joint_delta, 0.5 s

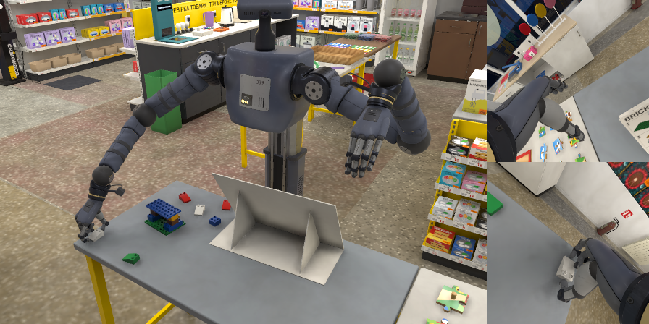R joints 39 46 -61 64 52 -35 21, 599 -376 6, -7 0 -100, 100 4 -7, 35, tips 15 13 110, 15 81 111, 6 44 75, -10 40 66, -21 39 60. L joints -3 67 48 119 78 -103 12, 381 476 443, 0 0 -100, -100 0 0, 96, tips 15 12 123, 21 -106 124, 4 -106 125, -13 -107 122, -28 -104 102. Torso joints 777. Base. Camera 1286 760 907, -73 -51 -45, -56 83 -2

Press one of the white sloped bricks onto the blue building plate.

R498492499484501509493478t502508496i502491495m500500498r500501500l500500499 L500501499500500501500500 B500500500
